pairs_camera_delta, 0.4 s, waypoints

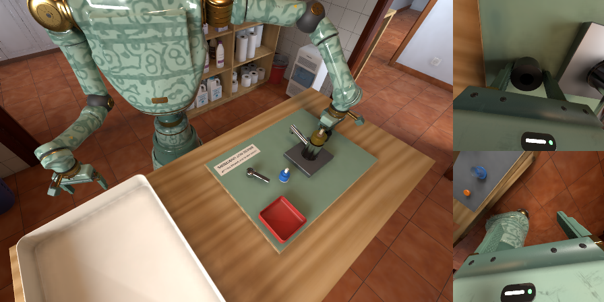R -527 142 791, -3 63 78, -99 11 -13, 110. L 414 -69 884, -3 62 78, -80 46 -39, 62. Base. Camera 1505, 3 -63 -78

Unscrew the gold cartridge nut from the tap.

R: position x=+0 y=+0 z=+0 | L: position x=+0 y=-11 z=-14 rotation rx=+0.0 ry=+0.1 rz=-0.1 grip=+7
